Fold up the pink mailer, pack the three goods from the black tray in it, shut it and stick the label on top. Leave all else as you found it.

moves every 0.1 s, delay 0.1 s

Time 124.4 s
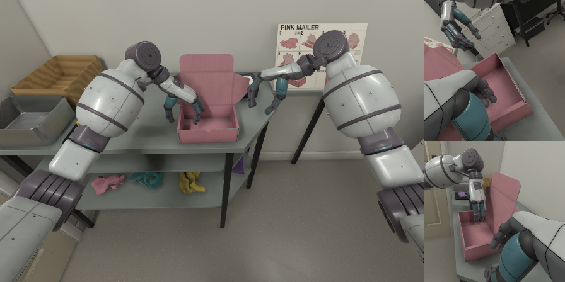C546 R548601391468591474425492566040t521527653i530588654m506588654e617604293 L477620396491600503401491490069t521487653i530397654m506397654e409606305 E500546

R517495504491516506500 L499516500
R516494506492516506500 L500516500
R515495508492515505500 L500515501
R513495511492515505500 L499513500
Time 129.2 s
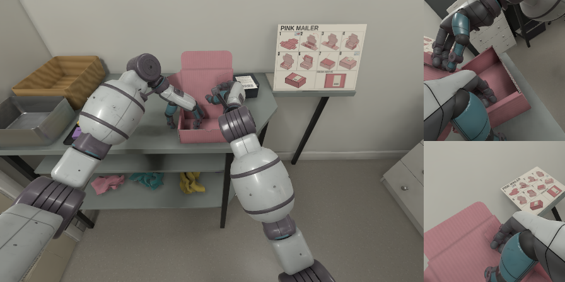C546 R507598408442540571572484567040t521527653i530587654m506588654e562647266 L476626397494600503401494490069t521487653i530397655m506397654e409609303 E500546

R508506481511491500500
R515505477509486500500e559502477
R521503479503483500500
R525502485497482499500e578479499
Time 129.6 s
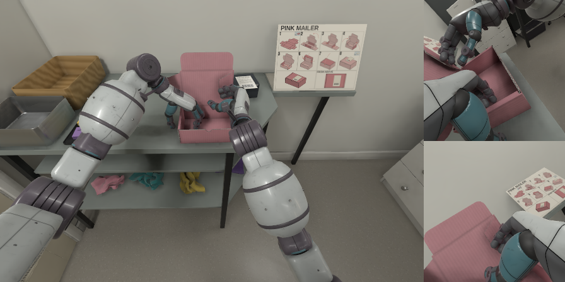C546 R511599399432532566561476575041t521527653i530589654m506588654e584648257 L476626397494600503401495490069t521487653i530397655m506397654e409609304 E500546

R525500490494481499500i500501501e568475503
R525498494493481499500e566468508
R527498498493481498500e573456513
R533498504492482497500i500499500e577442517
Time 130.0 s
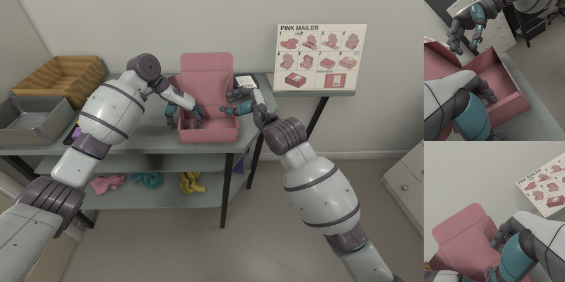C546 R520599393418538543539481590041t521527653i530590655m506588654e613634260 L476626397494600503401495491069t521487653i530397655m506397654e409609303 E500546

R537498508492484498500e572436517
R528498508494489499500e547453511
R514500505i500499499e520479505 Li499491500
hold
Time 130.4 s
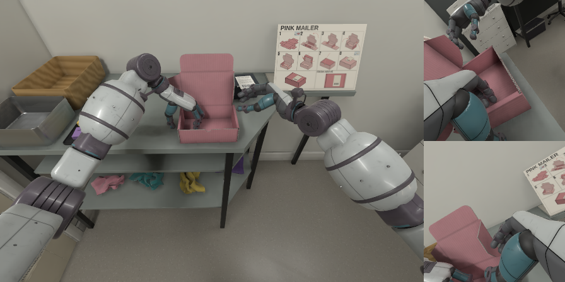C546 R532598394413543523520489597041t521527653i530589655m506588654e632616264 L476626397494600503401494491068t521487653i530398655m506397654e408609303 E500546

hold
hold
Li500491500
hold
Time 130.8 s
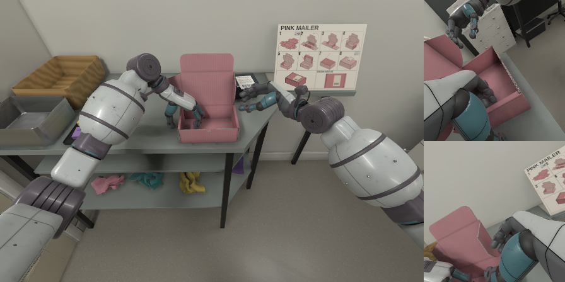C546 R532598394413543523520489597040t521527653i530588654m506588654e633616264 L476626397494600503401494491069t521487653i529397654m506397654e408609303 E500546

R501501502
hold
hold
hold
R510504503500499500500t501497500i500504500m500504500 L501492501
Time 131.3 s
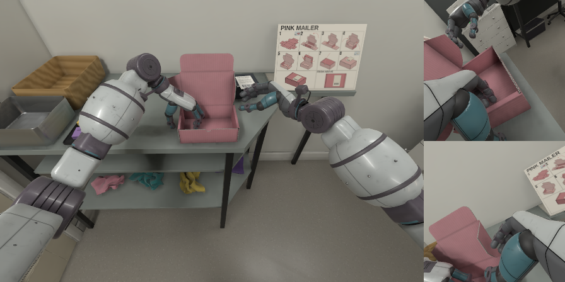C546 R533598394413543523520489597040t521527653i530588654m506588654e633616264 L476626397494600503401494491069t521487653i530397654m506397654e408609303 E500546

R519508504499498500500t501493500i500507500m500508500 L501472500
R523510503498496500500t500490500i500510500m500511500 L498454499500498502500i500501500
R521512501498495500500t500489500i500510500m500511500 L492450495500495501500i500507500
R516516502498495500500t500489500i500511500m500511500 L481456492501489500500i500508500
